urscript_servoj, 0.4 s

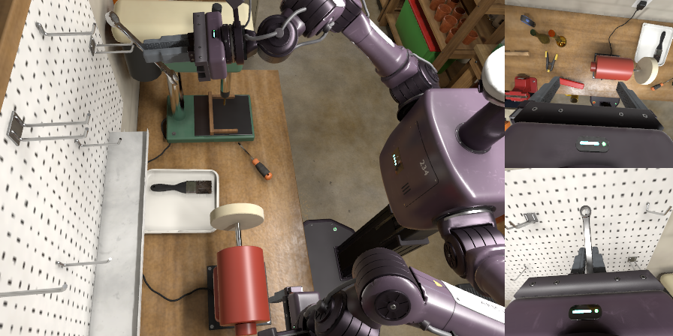R joints 121 25 -77 74 -60 -39 -57, 717 -92 1669, 99 1 -12, 1 -100 1, 13. L joints 163 43 -147 93 -78 38 124, 513 347 1426, 26 0 -97, 0 -100 0, 110. Torso joints 930. Camera 639 366 2122, -14 -45 -88, -99 9 11
servoj([2.1110, 0.4328, -1.3525, 1.2942, -1.0509, -0.6862, -1.0018]) # right
rq_move(226) # right
servoj([2.8511, 0.7422, -2.5599, 1.6277, -1.3661, 0.6650, 2.1601]) # left
rq_move(0) # left
set_torso([0.930])

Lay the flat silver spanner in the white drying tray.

servoj([2.0173, 0.6377, -1.4405, 1.7198, -0.9894, -0.8588, -0.8671]) # right
rq_move(254) # right
servoj([2.8483, 0.7416, -2.5607, 1.6248, -1.3643, 0.6647, 2.1591]) # left
